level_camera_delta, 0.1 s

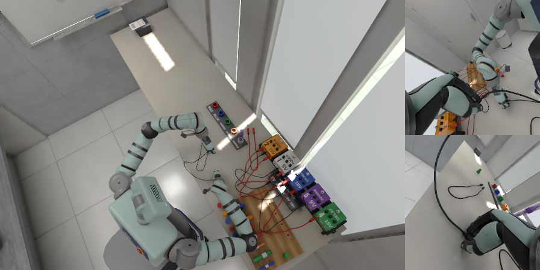R -41 1497 413, 0 100 0, -2 0 100, 18, tips 12 23 105, 18 54 106, 3 54 105. L -71 1226 487, 0 100 0, -65 0 76, 6, tips 13 -28 105, 18 -45 105, 3 -48 105. Base. Camera 1509, -8 90 42, 100 8 0

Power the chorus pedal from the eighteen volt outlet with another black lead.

R500501500500500500490t500505500i500494500m500496500 L500500500500500500494t501487496i499508497m500504498 B500500500
